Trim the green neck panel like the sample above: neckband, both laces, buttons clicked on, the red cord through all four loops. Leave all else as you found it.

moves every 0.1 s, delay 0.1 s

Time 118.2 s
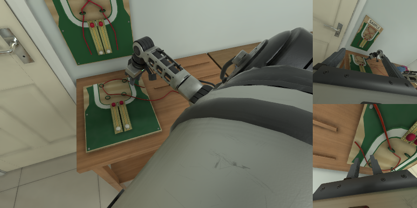C551 R472627383472594520442500418020e536588321 L415548272508507599594468494110e426585159 E448552

R499510501
R499506500
hold
R500501500
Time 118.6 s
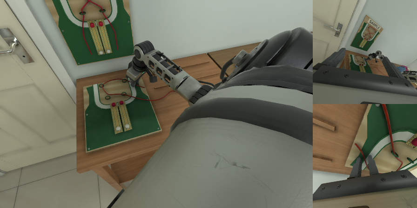C551 R472631384471594519446500416020e536588321 L415548272508507599594468494110e426585159 E448552

R500501500500500500480
hold
hold
hold
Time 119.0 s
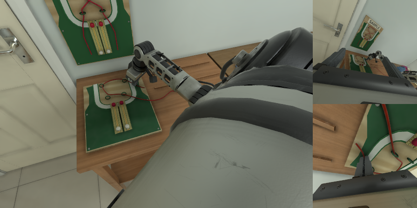C551 R472631384471594519446500416002e536588321 L415548272508507599594468494110e426585159 E448552

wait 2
R498492505
R495485511500502500500
R486487519500509500500
R478494524500515500500
